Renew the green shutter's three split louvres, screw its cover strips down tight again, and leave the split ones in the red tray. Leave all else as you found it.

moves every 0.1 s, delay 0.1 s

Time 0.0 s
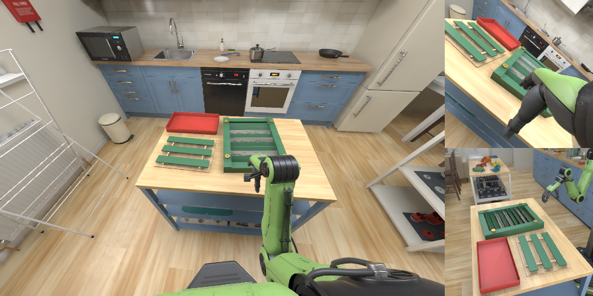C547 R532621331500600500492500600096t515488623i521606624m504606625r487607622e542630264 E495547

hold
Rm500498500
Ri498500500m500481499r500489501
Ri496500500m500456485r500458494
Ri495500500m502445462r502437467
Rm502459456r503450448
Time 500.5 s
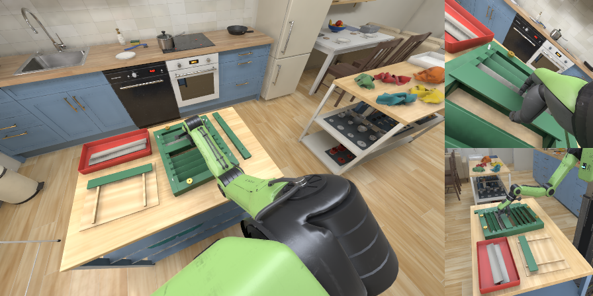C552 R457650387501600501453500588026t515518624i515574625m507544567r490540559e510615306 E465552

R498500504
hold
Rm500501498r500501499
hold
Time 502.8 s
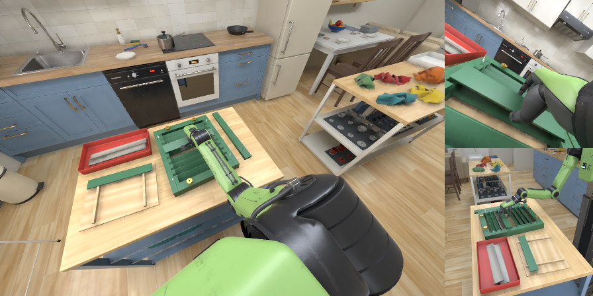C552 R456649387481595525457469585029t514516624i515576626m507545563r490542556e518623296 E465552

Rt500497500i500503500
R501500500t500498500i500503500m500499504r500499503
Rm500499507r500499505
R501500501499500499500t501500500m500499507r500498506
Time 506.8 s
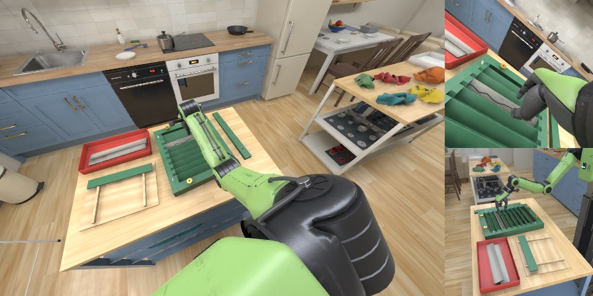C552 R454630391503600497454504589011t515528624i515564626m507543574r490540566e504606315 E465552

R491457518490501494500t500501500i500498499
R492458518490501495500t501503499i501494498r500500499
R493462516492500496500t500502500i500499500r500501500
R494469512494500497500i500501500
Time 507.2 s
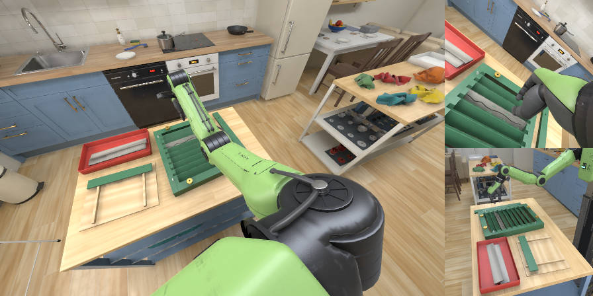C552 R450613397510598483455520587005t515531624i516559625m507543574r490540565e496584328 E465552

R496476508496500498500r500500501
R498486504498500499500
hold
R500500501
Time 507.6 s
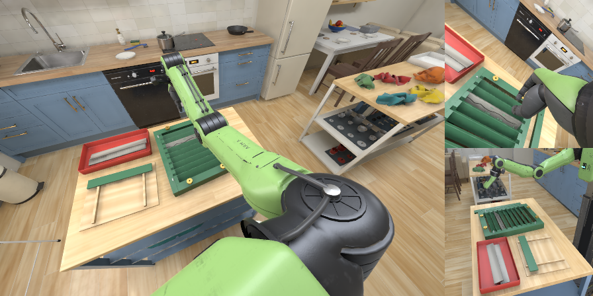C552 R449606399512597479456524586007t515531624i516561625m507543574r490540566e493575331 E465552

hold
hold
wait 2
R500501499
R500506499e500506500
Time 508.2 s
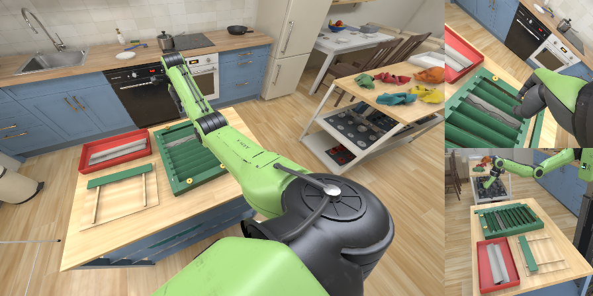C552 R449606400512597479456524586007t515531624i516561625m507543574r490540566e493575331 E465552

R500513500e500512500
R500520500e500518500
R500524500e500521500
R500523500e500520500
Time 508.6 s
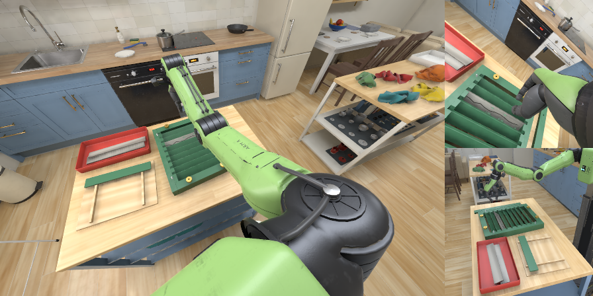C552 R449608400512597479456524586007t515531624i516561625m507543574r490540566e494576331 E465552

R500519500e500518500
R500516500e500517501
R500516500e499518501
R500519500e499520501
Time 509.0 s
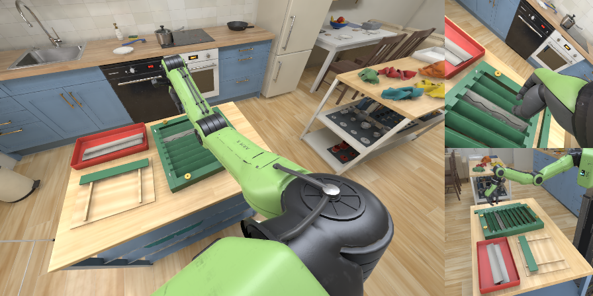C552 R449608400512597479456524586007t515531624i516561625m507543574r490540566e494576331 E465552

R500520500e500521500
R500521500e500520500
R500519500e500519500
R500520499e500519500
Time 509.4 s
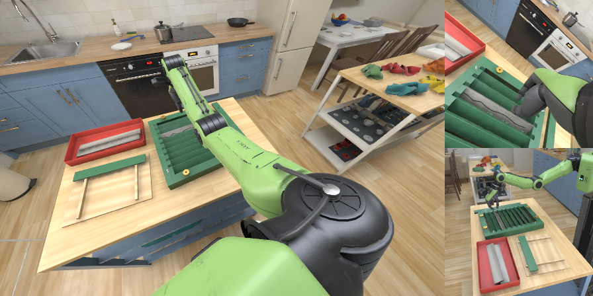C552 R449608400512597479456524586007t515531624i516561625m507543574r490540566e494576331 E465552

R500517499e500518500
R499516500e499516500
R499516500e499517501
R500517500e499518501
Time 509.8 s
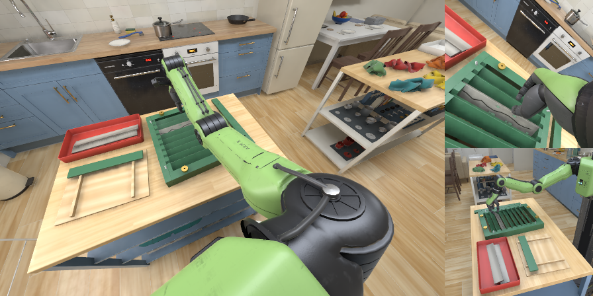C552 R449608400512597479456524586007t515531624i516561625m507543574r490540566e493576331 E465552

R500515500e499517501
R500508500e499511501
hold
hold
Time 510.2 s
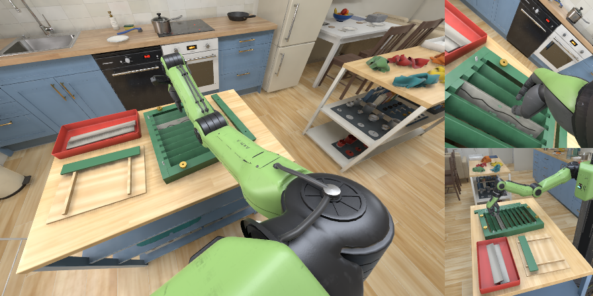C552 R449606400512597479456524586007t515531624i516561625m507543574r490540566e493575331 E465552

hold
hold
R500504500
R500516499
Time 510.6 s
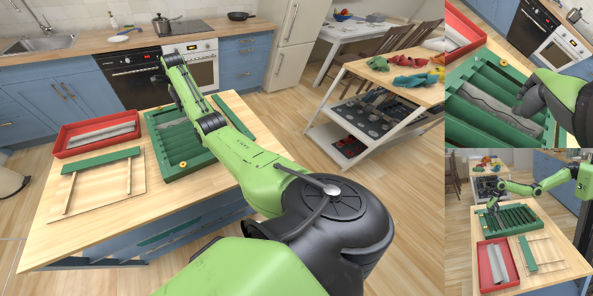C552 R449606400512597479456524586007t515531624i516561625m507543574r490540566e493575331 E465552

R500528498
R501529497
R503521495
R503513494
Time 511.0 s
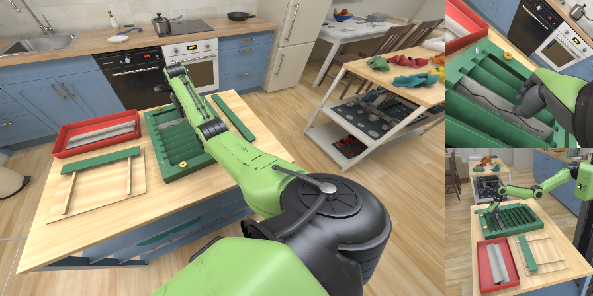C552 R450617398512597479456524586007t515531624i516561625m507543574r490540566e495581329 E465552

R503509493
R503507494
R503506495
R501503497
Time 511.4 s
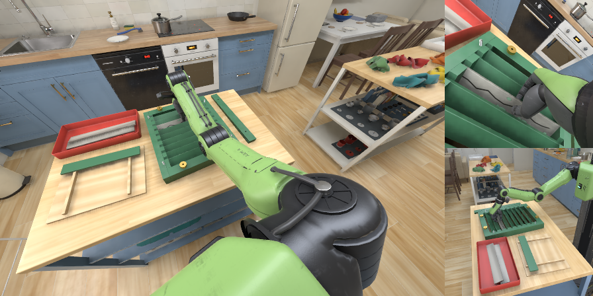C552 R451620396513597480456524586007t515531624i516561625m507543574r490540566e496586327 E465552

hold
R500500500
Rt500505500i500498501
Rt500506500i500497501
Ri500496500
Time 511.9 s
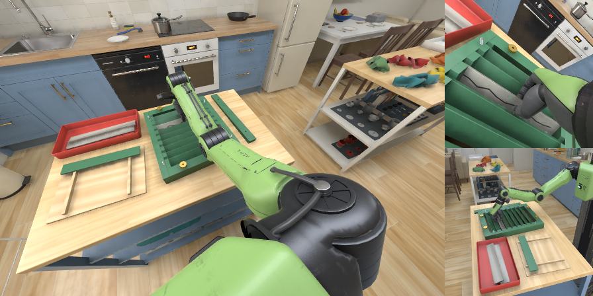C552 R451620396513597480456524586004t515533625i516561626m507543574r490540566e496587327 E465552

Rt500501500i501493500
Rt500503499i500496499
Rt501508497i501493497m500500499r500500498
Rt501513496i502490496m500500497r500500497
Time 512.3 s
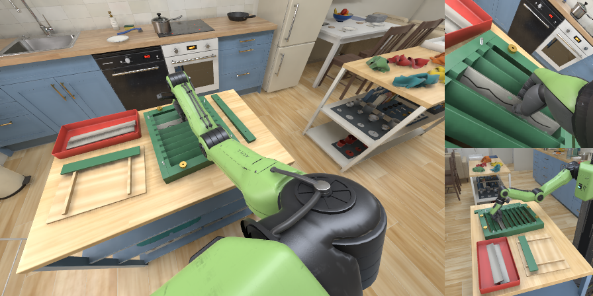C552 R451620396513597480456524586001t515534625i516557626m507543574r490540566e496586327 E465552

R500500500500500500500t501513496i502489496r500500497
Rm500500497r500500497
Rm500500497r500500497
Rm500500497r500500497
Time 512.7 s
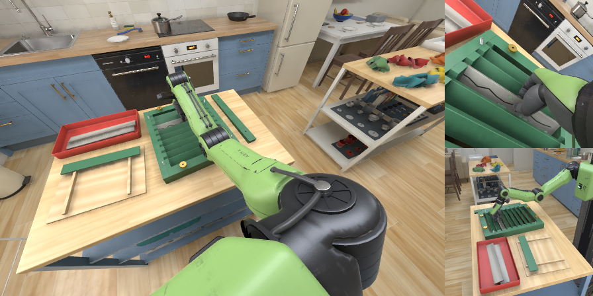C552 R451620396513597479456524586000t515537624i516557625m507543570r490540562e496586327 E465552

Rm500500497r500500497
hold
Rm500500497r500501497
hold
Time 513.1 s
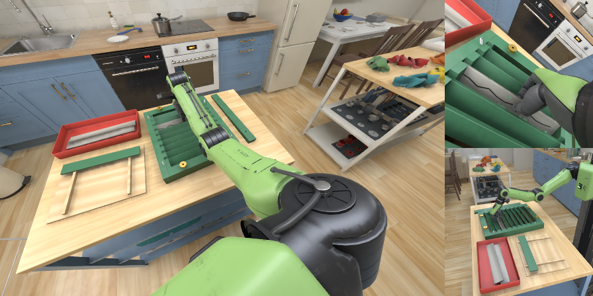C552 R451620396513597479456524586000t515536624i516557625m507544567r490540559e496586327 E465552

Rm500500497r500501498
hold
Rm500501498r500501499
hold
hold
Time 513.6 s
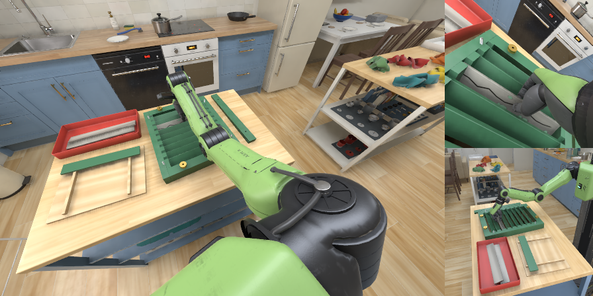C552 R451620396513597479456524586000t515536624i516557625m507545563r490542556e496586327 E465552

R500500502498500499500
R500499503495500497500
R498498503494500497500
R495498502494500498500
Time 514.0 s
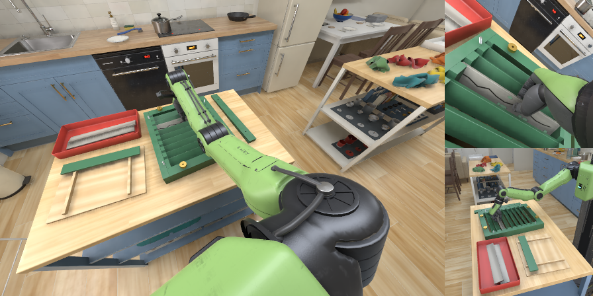C552 R451620396516595474457531585000t515537624i516556625m507545563r490542556e494580329 E465552

R497498503495500498500
R500497505495500498500
R499497504496499498500
R496496503
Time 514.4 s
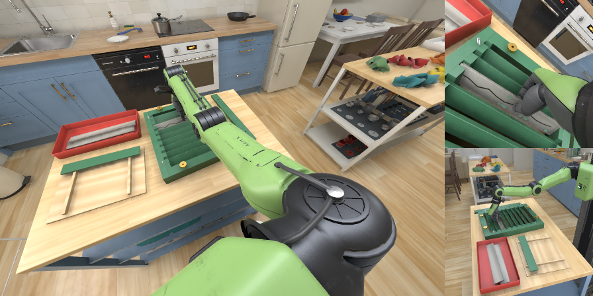C552 R451619398519592467458538582000t515537624i516556625m507545563r490542556e492568333 E465552

R497496503
R500495504502500501500
R499495504
R496497502502500501500t502511496r500501500
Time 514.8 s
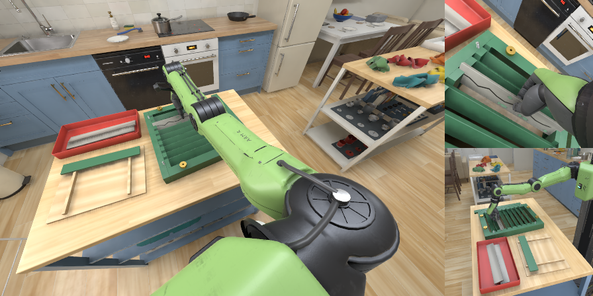C552 R450617399518593468457537582000t515537624i516556625m507545563r490542556e491564333 E465552

R497494503503500502500
R500496504
hold
R501499502
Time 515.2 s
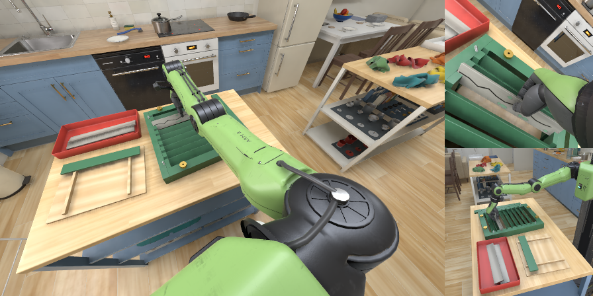C552 R449615400517594470457534583000t515537624i516556625m507545563r490543556e492564333 E465552

R501500500501500500500
hold
R501501501
hold
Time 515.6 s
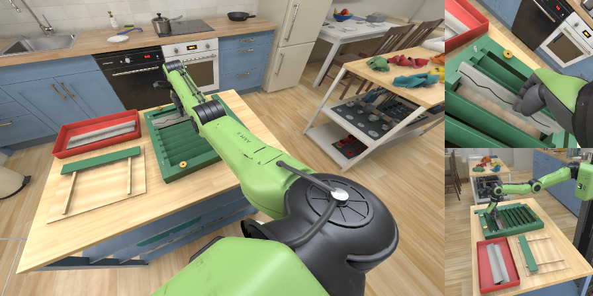C552 R450615400517594471456534584000t516537624i516556625m507545563r490543556e492566333 E465552

hold
R499498502
R498496503501501501500
R497494504503501502500
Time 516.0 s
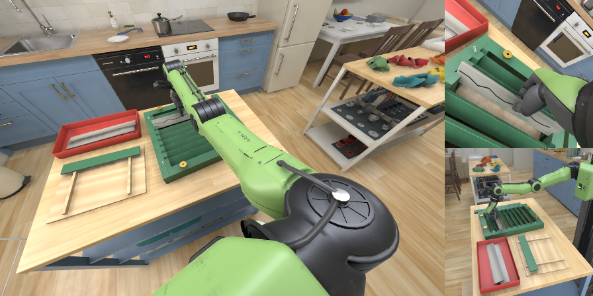C552 R449615401516594471457533584000t516537624i516556625m507545563r490543556e492564333 E465552

R497495504503500502500
R497494505503500502500
R496493505503500502500
R496493505503499502500
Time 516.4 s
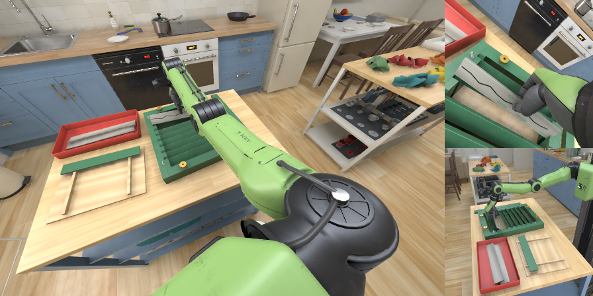C552 R448612403514596475456528585000t516537624i516556625m507545563r490543556e492565333 E465552

R496492505
R497490504501500501500
R498489503
R499489502
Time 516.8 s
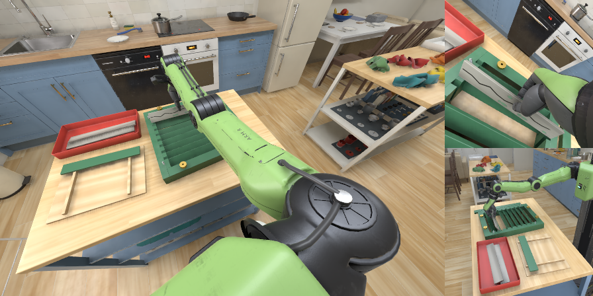C552 R447608405512597477455526586000t516538624i516556625m507545563r490543556e491561334 E465552

R500487501
R500485500
R500485500
R500489500
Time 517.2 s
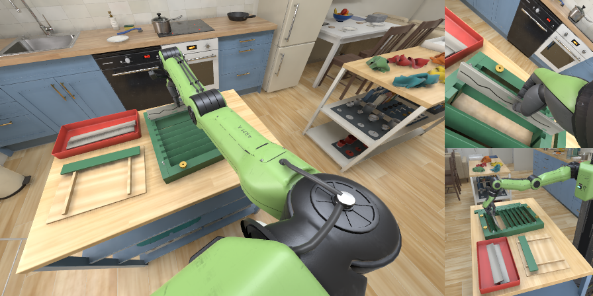C552 R447603405512597477455526586000t516538624i516556625m507545563r490543556e491558334 E465552

hold
hold
hold
R500498500
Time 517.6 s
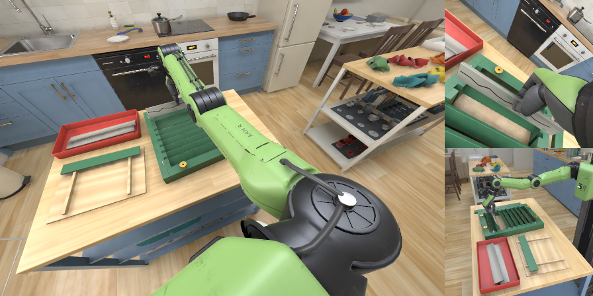C552 R447602405512597477455526586000t516538624i516556625m507545563r490543556e491557334 E465552

R500494500500499500500
R500491500
R500490500
R500493500
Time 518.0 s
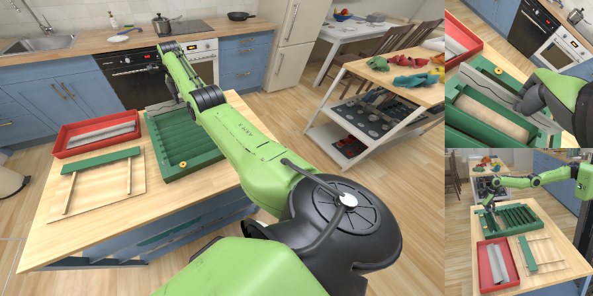C552 R447599405512597477455526585000t516538624i516556625m507545563r490543556e491555335 E465552

hold
hold
hold
R501500500 B500500502
B500500508
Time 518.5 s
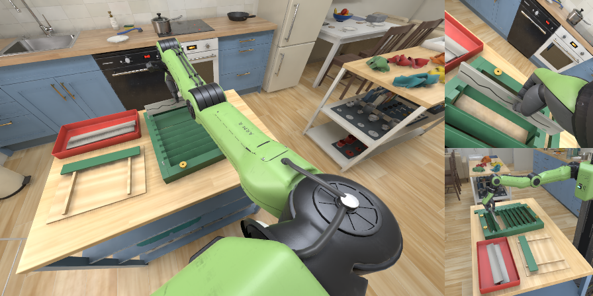C552 R447598405513597477455526585000t516538624i516556625m507545563r490543556e491555335 E465552

B500500517
B500500526
R498499499 B500500534
R498499499 B500500542
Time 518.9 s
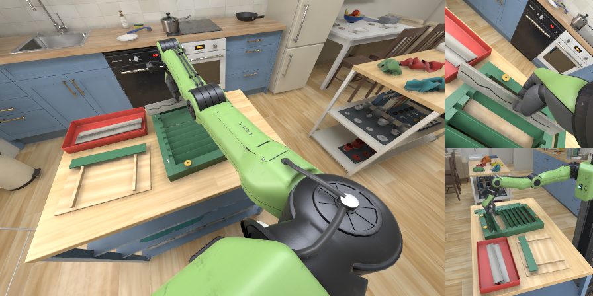C552 R447598405512597477455526585000t516538624i516556625m507545563r490543556e491555335 E465552

B500500550
R499500499 B500500556
B500500562
B500500568
